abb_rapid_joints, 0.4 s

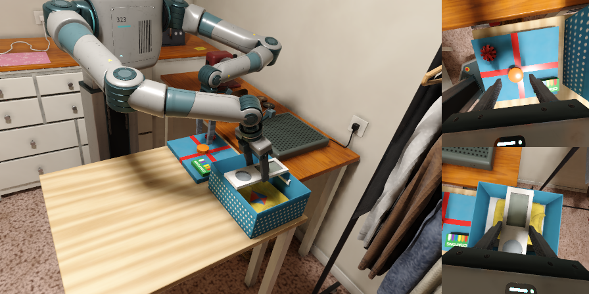R joints 79 8 -85 58 -91 69 -29, 762 54 145, 8 33 -94, 97 -24 0, 74. L joints 79 32 -100 126 72 -83 -8, 448 106 99, 1 0 -100, 97 -23 1, 78. Torso joints 753. Base. Camera 1178 -658 765, -53 64 -56, 71 69 12
T_ROB_R: MoveAbsJ [79.5,8.0,-84.9,57.6,-91.3,69.5,-28.9], vmax, fine, tool0;
T_ROB_R: g_MoveTo 74.5;
T_ROB_L: MoveAbsJ [78.8,32.3,-99.6,125.8,72.5,-83.0,-8.1], vmax, fine, tool0;
T_ROB_L: g_MoveTo 77.6;
Set_torso [753.2];
Set_base [0.0,0.0,0.0];

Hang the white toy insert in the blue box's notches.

T_ROB_R: MoveAbsJ [79.4,5.4,-84.8,52.9,-91.1,69.3,-31.2], vmax, fine, tool0;
T_ROB_R: g_MoveTo 64.9;
T_ROB_L: MoveAbsJ [78.2,32.4,-100.0,125.8,71.6,-82.7,-8.0], vmax, fine, tool0;
Set_base [-0.1,0.0,0.0];
